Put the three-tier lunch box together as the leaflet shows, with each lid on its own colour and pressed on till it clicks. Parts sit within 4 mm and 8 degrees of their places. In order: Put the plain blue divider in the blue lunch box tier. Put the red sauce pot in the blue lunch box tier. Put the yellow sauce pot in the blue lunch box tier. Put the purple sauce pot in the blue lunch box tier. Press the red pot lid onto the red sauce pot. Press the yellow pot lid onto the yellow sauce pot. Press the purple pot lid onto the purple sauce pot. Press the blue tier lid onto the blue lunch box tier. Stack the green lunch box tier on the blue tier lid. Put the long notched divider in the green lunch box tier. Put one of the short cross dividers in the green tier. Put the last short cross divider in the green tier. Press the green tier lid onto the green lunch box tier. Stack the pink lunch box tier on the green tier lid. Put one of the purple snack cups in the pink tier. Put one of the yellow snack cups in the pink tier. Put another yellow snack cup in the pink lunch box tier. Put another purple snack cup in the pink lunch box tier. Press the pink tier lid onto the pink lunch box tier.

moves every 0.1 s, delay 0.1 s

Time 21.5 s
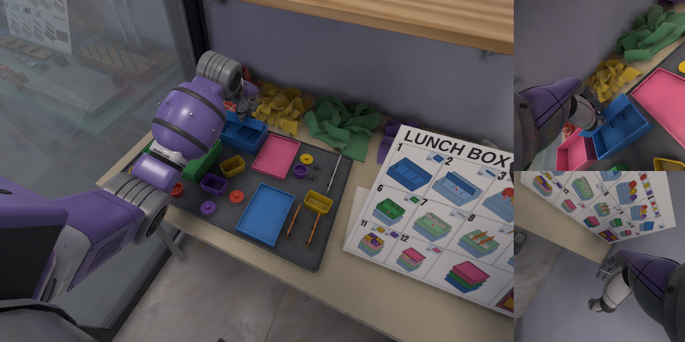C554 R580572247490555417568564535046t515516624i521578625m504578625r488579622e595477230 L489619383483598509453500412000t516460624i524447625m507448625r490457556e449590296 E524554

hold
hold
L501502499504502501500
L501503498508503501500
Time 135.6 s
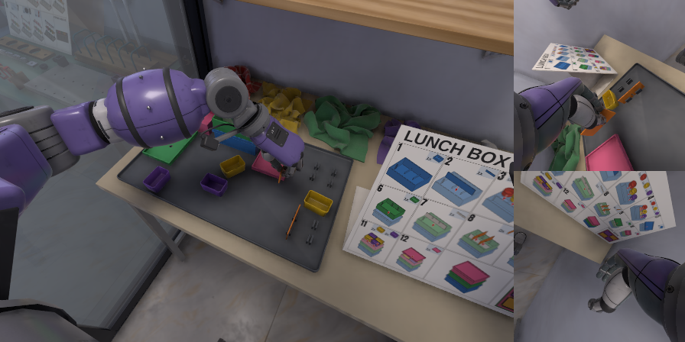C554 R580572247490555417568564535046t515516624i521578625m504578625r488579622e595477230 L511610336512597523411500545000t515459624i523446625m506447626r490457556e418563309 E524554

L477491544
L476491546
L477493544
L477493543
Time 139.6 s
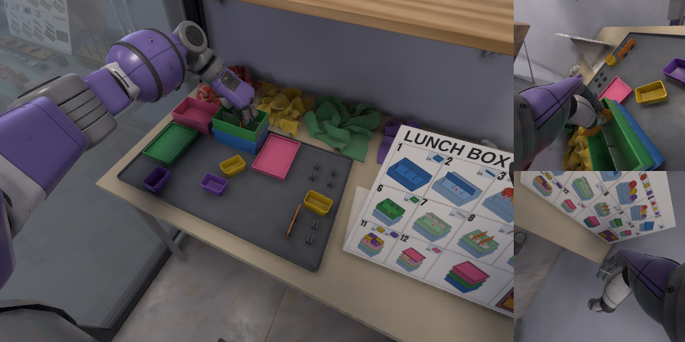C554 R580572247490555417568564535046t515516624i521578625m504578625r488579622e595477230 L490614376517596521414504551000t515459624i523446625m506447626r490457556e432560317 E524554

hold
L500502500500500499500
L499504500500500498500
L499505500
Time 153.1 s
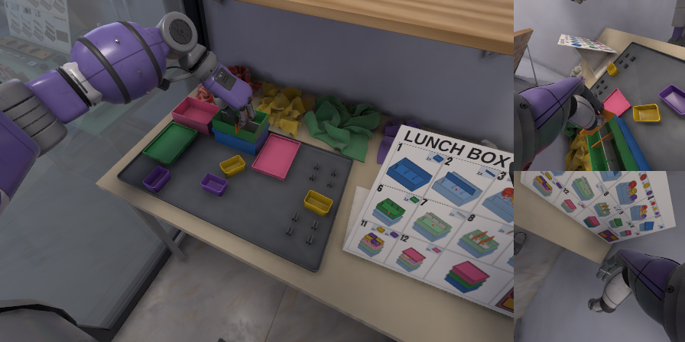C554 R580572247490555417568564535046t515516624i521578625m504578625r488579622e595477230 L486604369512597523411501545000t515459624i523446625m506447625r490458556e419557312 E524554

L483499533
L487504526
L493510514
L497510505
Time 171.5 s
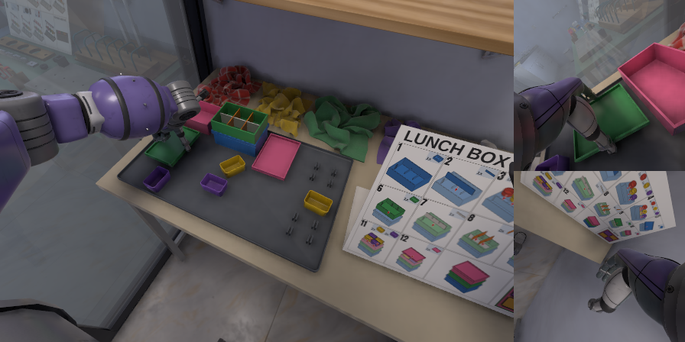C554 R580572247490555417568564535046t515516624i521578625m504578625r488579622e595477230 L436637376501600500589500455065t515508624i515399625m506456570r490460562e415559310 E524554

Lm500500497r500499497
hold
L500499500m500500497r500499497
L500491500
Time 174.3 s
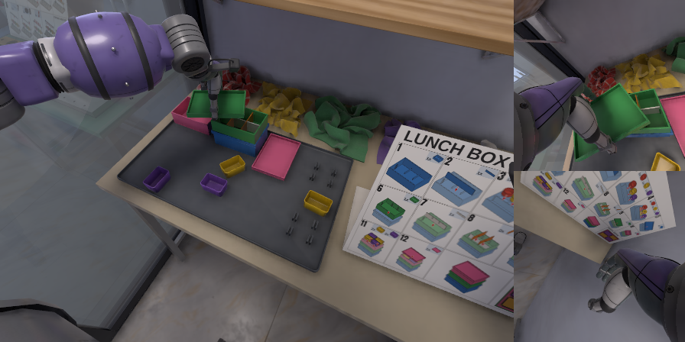C554 R580572247490555417568564535046t515516624i521578625m504578625r488579622e595477230 L476602379500600499489499401066t515508624i515399625m506455563r490457556e412545312 E524554

L520497502500518500500
L520500502500517499500
L517503502500515499500
L511508501500510500500
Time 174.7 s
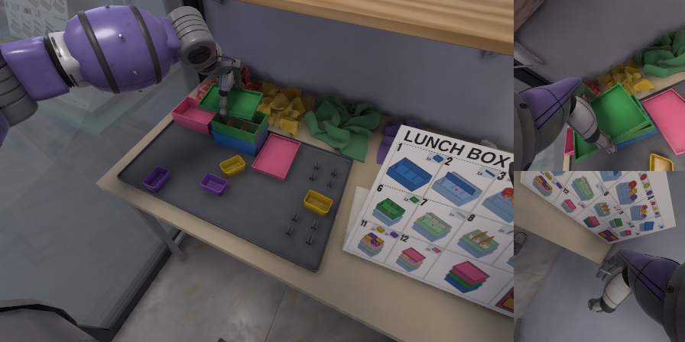C554 R580572247490555417568564535046t515516624i521578625m504578625r488579622e595477230 L485601380500600499464499407066t515508624i515399625m506455563r490457556e415546314 E524554

L506512500500505500500
L502509500
hold
hold
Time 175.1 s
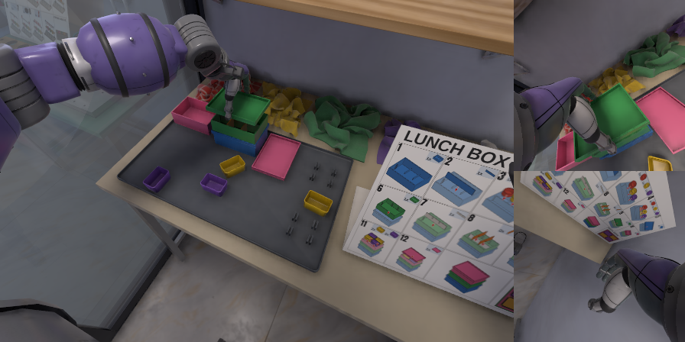C554 R580572247490555417568564535046t515516624i521578625m504578625r488579622e595477230 L487605381500600499457499410066t515508624i515399625m506455563r490457556e416547315 E524554

L500502502
L500505503501499500500
L500510502
L500515501
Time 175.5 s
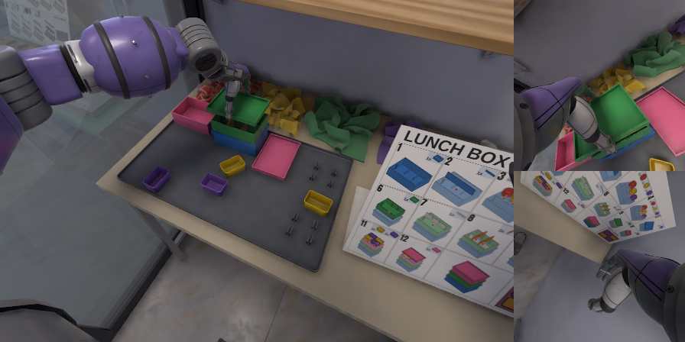C554 R580572247490555417568564535046t515516624i521578625m504578625r488579622e595477230 L487607382500600500458500409066t515508624i515399625m506455563r490457556e417548315 E524554

L500516500
L500514500
L500511500
L500508500e501500501
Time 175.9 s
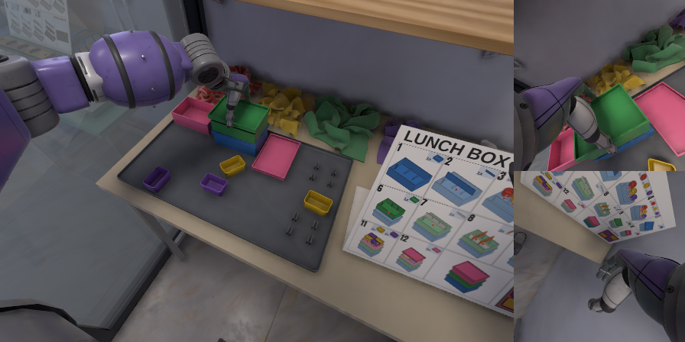C554 R580572247490555417568564535046t515516624i521578625m504578625r488579622e595477230 L487613382500600500458500409066t515508624i515399625m506455563r490457556e418551314 E524554

L500507500
L500508500
L500510500
L499512499
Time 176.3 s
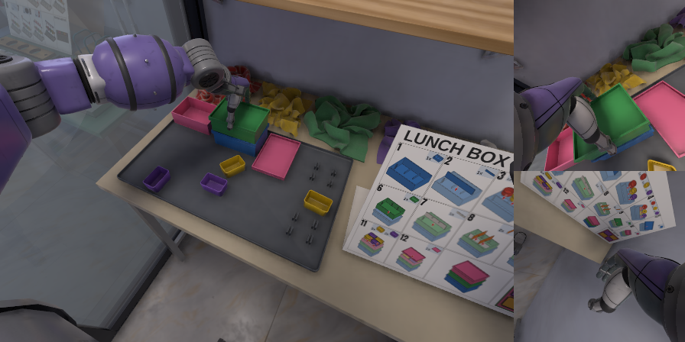C554 R580572247490555417568564535046t515516624i521578625m504578625r488579622e595477230 L488614382501600501458501409067t515509623i515400625m506455563r490457556e419551315 E524554

L499512499t502464502r500499500
L499511499
L499505499
L499500499
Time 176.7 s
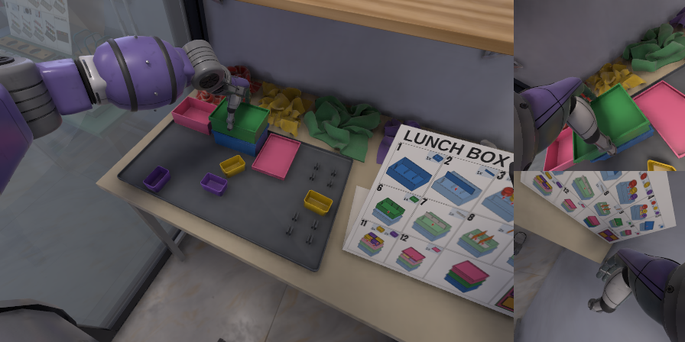C554 R580572247490555417568564535046t515516624i521578625m504578625r488579622e595477230 L488614382501600500458500409066t515509623i515400625m506455563r490457556e419551315 E524554

L499500499
hold
hold
Lt500482503i500516503
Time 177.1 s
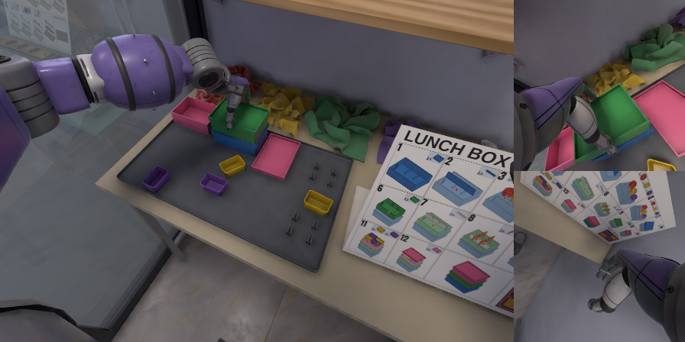C554 R580572247490555417568564535046t515516624i521578625m504578625r488579622e595477229 L487614381500600500458500409066t515509624i515399625m506455563r490457556e418550314 E524554

Lt500501500i500501500
Li500499500
Lt500501500
L500500500t500501500i500499500
Lt500502500i500499500
hold
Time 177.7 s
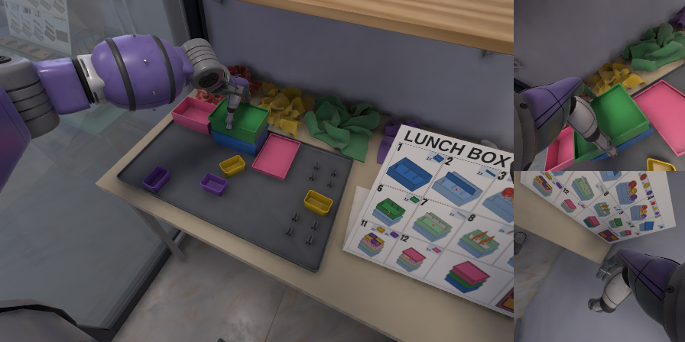C554 R580572247490555417568564535046t515516624i521578625m504578625r488579622e595477230 L487614381500600500458500409071t515512623i515396624m506455563r490457556e418550315 E524554

hold
L500495500
L500485500
L496480503i500501500m500501502r500501502
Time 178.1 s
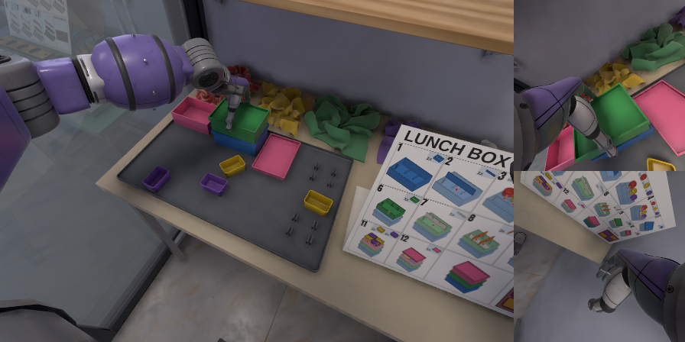C554 R580572247490555417568564535046t515516624i521578625m504578625r488579622e595477230 L487613381500600500458500409073t515513623i515396624m506455563r490457556e418549315 E524554

L488482508t500499500m500501506r500502506
L477490515t500495502i500502501m500501511r500503510
L467501521500501500500r500502507
L460509525r500501504
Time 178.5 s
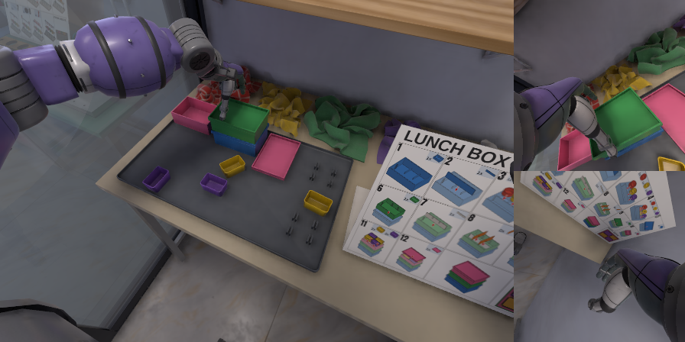C554 R580572247490555417568564535046t515516624i521578625m504578625r488579622e595477230 L480607386500600500457500409068t515510624i515397625m506457572r490460564e414547314 E524554

L458513527500501500500r500500501e498499499
L459514527e503501501
L460515525e507505502
L464519522e511509503
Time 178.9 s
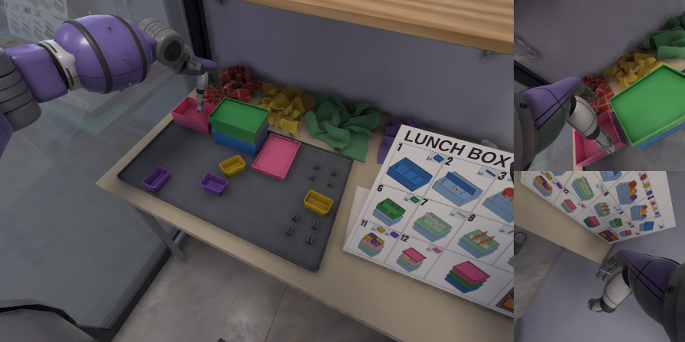C554 R580572247490555417568564535046t515516624i521578625m504578625r488579622e595477230 L462612398500600499456500410065t515508624i515398625m506457574r490460566e416548314 E524554

L473521518501501500500e514512504
L483522511e514512504
L493518505
L498513501
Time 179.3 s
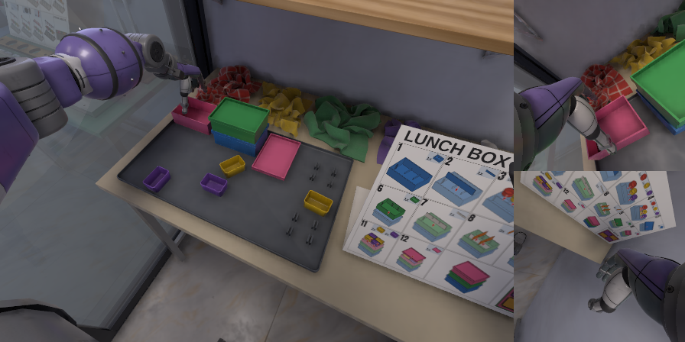C554 R580572247490555417568564535046t515516624i521578625m504578625r488579622e595477230 L452621405501600500456500410065t515508624i515398625m506457574r490460566e422553315 E524554

hold
L500501500
hold
hold
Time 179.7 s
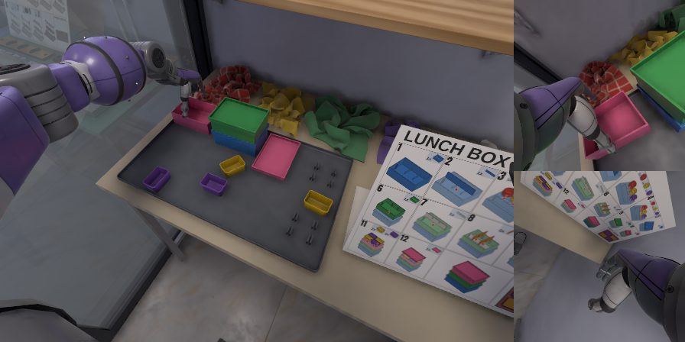C554 R580572247490555417568564535046t515516624i521578625m504578625r488579622e595477230 L452624405500600500456500410065t515508624i515398625m506457574r490460566e422554315 E524554

L500505499t500503499i500498499
L500510499
L501512499i500498499
L500512500
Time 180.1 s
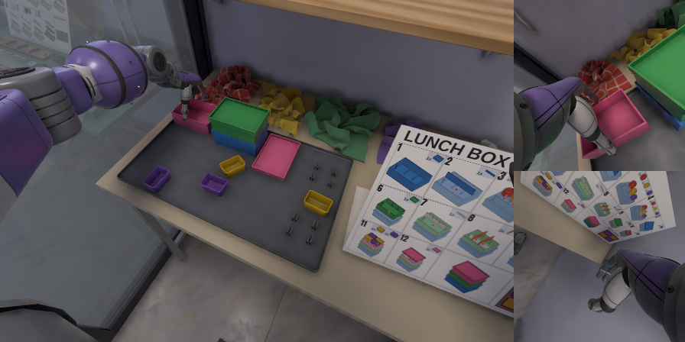C554 R580572247490555417568564535046t515516624i521578625m504578625r488579622e595477230 L452627404500600500455500410069t515510623i515396624m506457574r490460566e424555315 E524554

L500511500
L500509500
L500506500500500501500
L500502500
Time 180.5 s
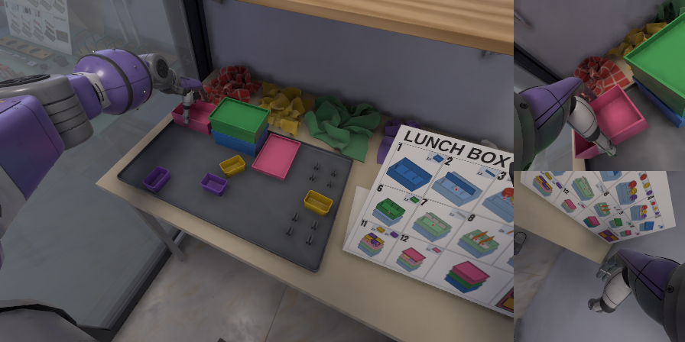C554 R580572247490555417568564535046t515516624i521578625m504578625r488579622e595477230 L452631404500600500456500410069t515511623i515396624m506457574r490460566e426557316 E524554

hold
Lt500494501i500508501
Lt500492501i500510501
Lt500493501i500509501
Li500505501
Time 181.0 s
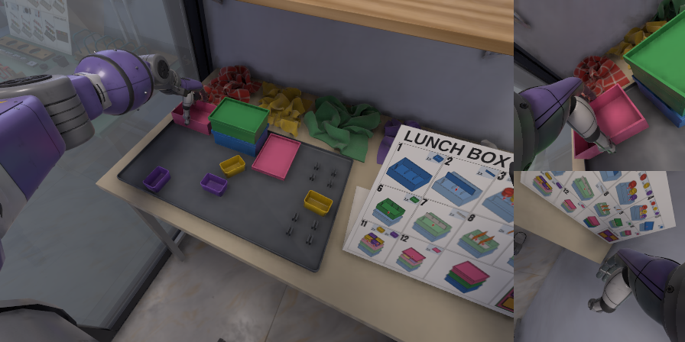C554 R580572247490555417568564535046t515516624i521578625m504578625r488579622e595477230 L452631404500600500456500410062t515506624i515403625m506457574r490460566e426557316 E524554

Lt500489502i500511502m500500498r500500498
Lt500482503i500518502m500500497r500500497
Lt501480503i501520502m500500497r500500497
Lt501480502i501520501m500500497r500500497
Lm500500497r500500497
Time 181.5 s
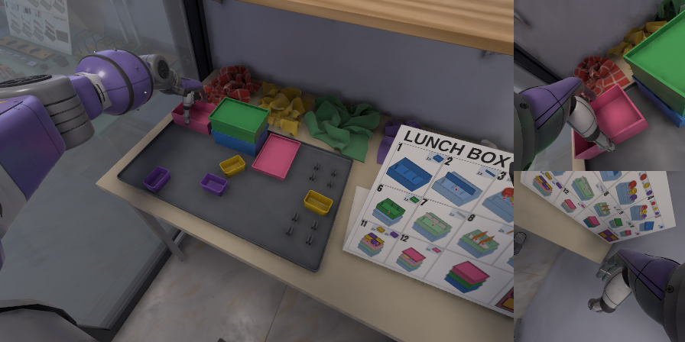C554 R580572247490555417568564535046t515516624i521578625m504578625r488579622e595477230 L452631404500600500456500410060t515505625i515403625m506456570r490460562e426557316 E524554

Lm500500497r500500497
Lm500500497r500500497
L500499500
L499493499t500481502m500500497r500499498
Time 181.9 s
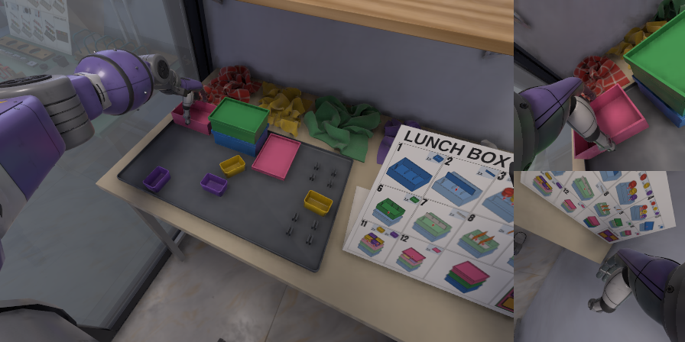C554 R580572247490555417568564535046t515516624i521578625m504578625r488579622e595477230 L452631404500600500456500410060t515504625i515404625m506456567r490460559e426557315 E524554

L498485498
L498477499
L500470500m500499498r500499499
L500468500
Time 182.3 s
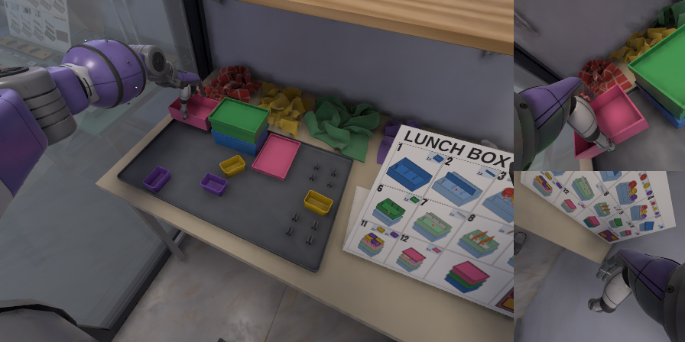C554 R580572247490555417568564535046t515516624i521578625m504578625r488579622e595477230 L451622404500600500456500410060t515505625i515404625m506456564r490459557e420553315 E524554

L500467500
L500468500r500499499
L501468499
L509473494e491485499
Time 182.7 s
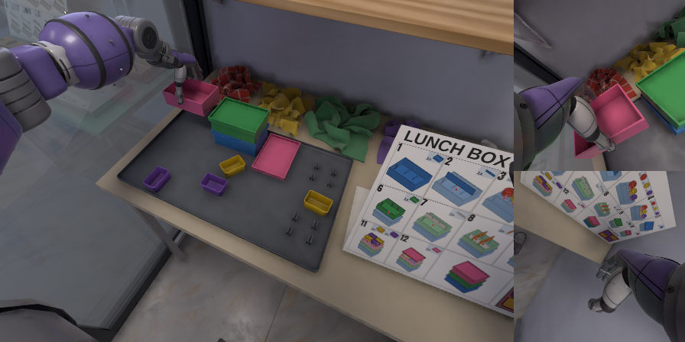C554 R580572247490555417568564535046t515516624i521578625m504578625r488579622e595477230 L451608404500600500456500410060t515505625i515404625m506455563r490457556e415547314 E524554

L518477489
L528481484
L534482479499499500500
L539483476
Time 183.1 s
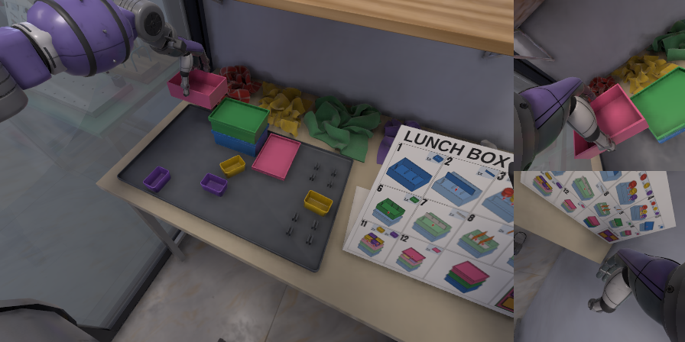C554 R580572247490555417568564535046t515516624i521578625m504578625r488579622e595477230 L463599397500600500456500410060t515505625i515404625m506455563r490457556e412542313 E524554

L540485476
L542488476
L541491476e508497506
L535498479499499499500
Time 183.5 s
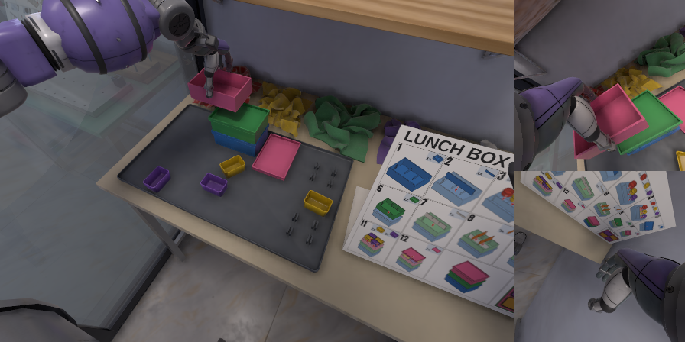C554 R580572247490555417568564535046t515516624i521578625m504578625r488579622e595477230 L480593386500600500457500410060t515505625i515404625m506455563r490457556e413541314 E524554

L527505484
L514512491
L504514497
L500509500
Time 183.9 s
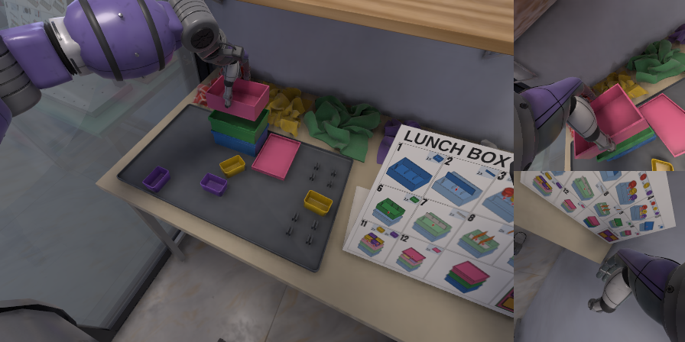C554 R580572247490555417568564535046t515516624i521578625m504578625r488579622e595477230 L488597381500600499458499409060t515505625i515404625m506455563r490457556e416543315 E524554

hold
hold
L500503500
L499507500501501501500
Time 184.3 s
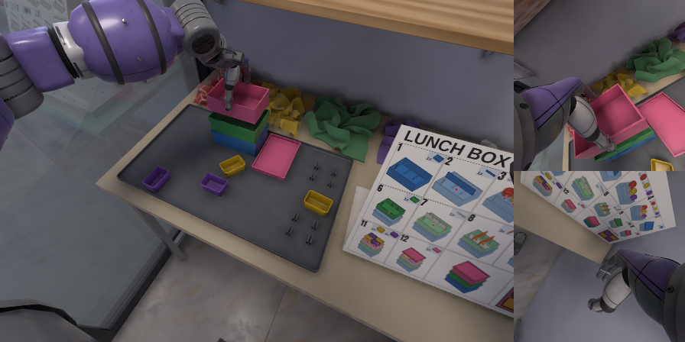C554 R580572247490555417568564535046t515516624i521578625m504578625r488579622e595477230 L488598381500600499458499409060t515505625i515404625m506455563r490457556e416543315 E524554

L499512500
L500515500
L500515500
L500512500
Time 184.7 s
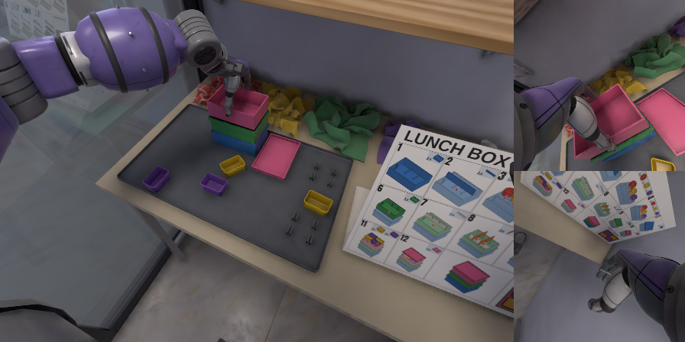C554 R580572247490555417568564535046t515516624i521578625m504578625r488579622e595477230 L487605381499600500457500410060t515505625i515404625m506455563r490457556e417546315 E524554

L500506500
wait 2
L500501500t500490501i500510501
Lt500501500i500501500
Li500499500
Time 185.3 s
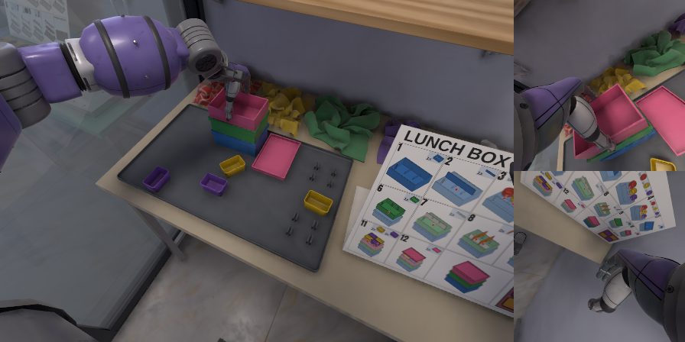C554 R580572247490555417568564535046t515516624i521578625m504578625r488579622e595477230 L487606382500600500457500410064t515507624i515402625m506455563r490457556e417547315 E524554

Lt500501500i500499500
Lt500501500i500498500
Lt500502500i500498501
Lt500503499i500497500
Lt500502500
hold
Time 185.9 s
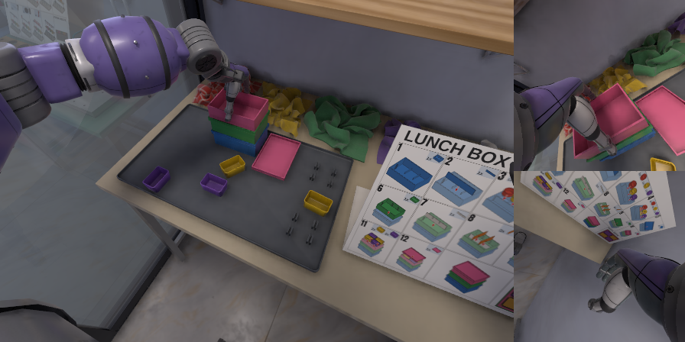C554 R580572247490555417568564535046t515516624i521578625m504578625r488579622e595477230 L487606382500600500457500410068t515510624i515398625m506455563r490457556e417547315 E524554

hold
L500497499
L500491499
L500486500t501499501i501497499
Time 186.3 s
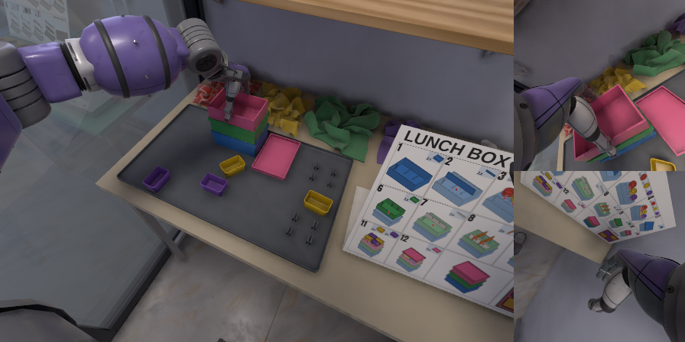C554 R580572247490555417568564535046t515516624i521578625m504578625r488579622e595477230 L487605381500600500457500410068t515511623i515401626m506455563r490457556e417546315 E524554

L500483500t500498501
L500487500i500495499m500501505r500502504
L500494500m500500506r500503506
Li499497499m500500506r500502507
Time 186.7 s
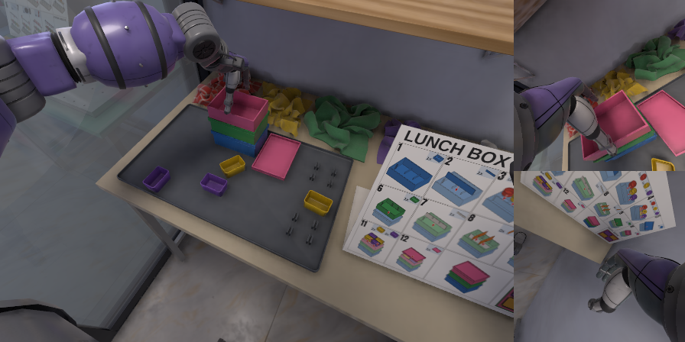C554 R580572247490555417568564535046t515516624i521578625m504578625r488579622e595477230 L487599381499600500457500410066t515509624i516399625m506456566r490459558e416544315 E524554

Lm500500506r500500506
Lm500501505r500500504
Li501500500
Lt500501499i503499500m499499512
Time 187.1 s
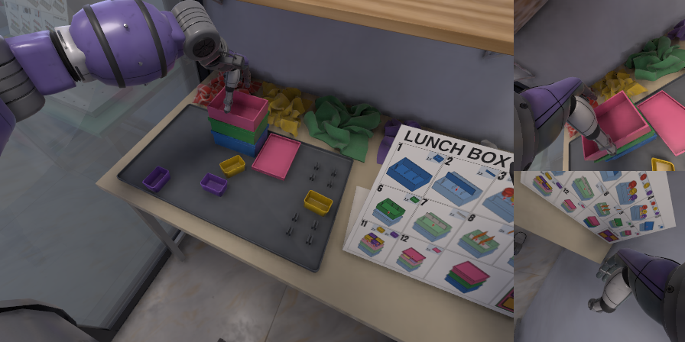C554 R580572247490555417568564535046t515516624i521578625m504578625r488579622e595477230 L487599381500600500457500410067t515509624i515397625m506457573r490460565e416544315 E524554

Lt500502499i506498499m498490532
Lt500503499i507496499m499461546
Lt500503499m501441536
Lt500502500i503496499m502456516
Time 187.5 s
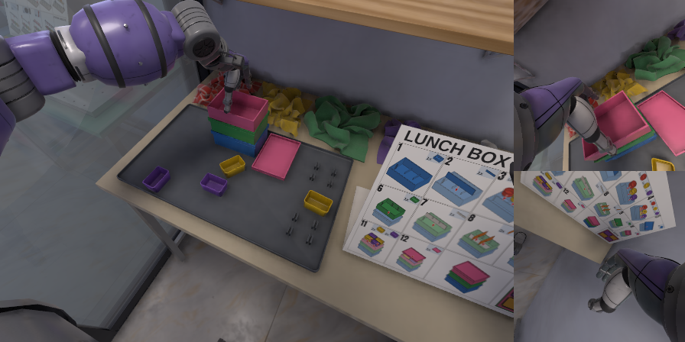C554 R580572247490555417568564535046t515516624i521578625m504578625r488579622e595477230 L487599381500600500457500410081t515511623i522398625m504432618r490460566e416544315 E524554

Lm502476502
Lm500490499
Lm500494500
hold
